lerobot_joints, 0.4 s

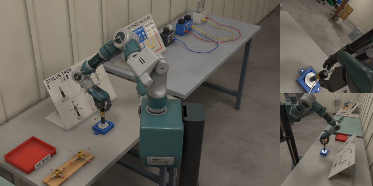R joints -36 128 -8 92 -43 84 9, 331 -461 142, -2 -1 -100, -96 28 2, 32, tips 15 23 125, 24 69 125, 6 70 126, -10 42 58, -22 40 52. Torso joints 769. Base. Camera 73 1217 1314, 3 -84 -54, -100 -4 1
{"j1.pos": -35.6, "j2.pos": 128.0, "j3.pos": -8.0, "j4.pos": 91.9, "j5.pos": -42.8, "j6.pos": 84.5, "j7.pos": 9.0, "grip.pos": 33, "thumb_x.pos": 15.4, "thumb_y.pos": 22.6, "thumb_z.pos": 124.5, "index_x.pos": 23.7, "index_y.pos": 68.7, "index_z.pos": 125.3, "middle_x.pos": 5.7, "middle_y.pos": 70.2, "middle_z.pos": 125.7, "ring_x.pos": -9.8, "ring_y.pos": 41.7, "ring_z.pos": 57.7, "little_x.pos": -21.7, "little_y.pos": 40.2, "little_z.pos": 52.1, "t1.pos": 769.2, "forward.pos": 0.0, "left.pos": 0.0, "turn_left.pos": 0.0}

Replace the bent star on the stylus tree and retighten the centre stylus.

{"j1.pos": -25.0, "j2.pos": 121.0, "j3.pos": -20.8, "j4.pos": 87.7, "j5.pos": -20.4, "j6.pos": 76.9, "j7.pos": 38.7, "grip.pos": 37, "thumb_x.pos": 15.4, "thumb_y.pos": 21.6, "thumb_z.pos": 124.5, "index_x.pos": 23.7, "index_y.pos": 71.9, "index_z.pos": 125.3, "middle_x.pos": 5.7, "middle_y.pos": 72.2, "middle_z.pos": 125.7, "ring_x.pos": -9.8, "ring_y.pos": 41.6, "ring_z.pos": 63.5, "little_x.pos": -21.2, "little_y.pos": 39.2, "little_z.pos": 57.3, "t1.pos": 770.6, "forward.pos": -0.1, "left.pos": -0.1, "turn_left.pos": 0.0}
